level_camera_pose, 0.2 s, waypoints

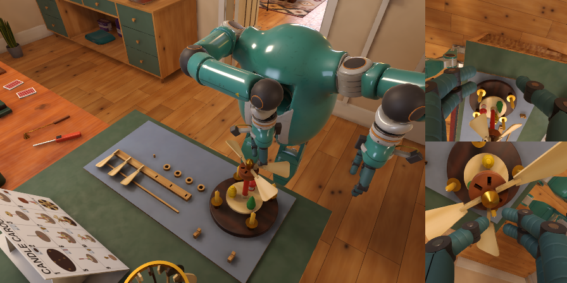R 138 593 551, 6 99 11, -4 -11 99, 16, tips 0 -18 146, 12 15 146, -12 16 147. L 358 544 426, 0 100 0, -43 0 -90, 50, tips 0 34 145, 12 -33 147, -12 -33 147. Base. Camera 850, 0 69 72, 100 0 0
R535648388506599511496489599016t500500500i500500500m500500500 L589636357500600500457500410050t500500500i500500500m500500500 B500500500

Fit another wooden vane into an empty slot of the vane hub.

R533648389502599515503485599016m500501500 Li500499500m500499500
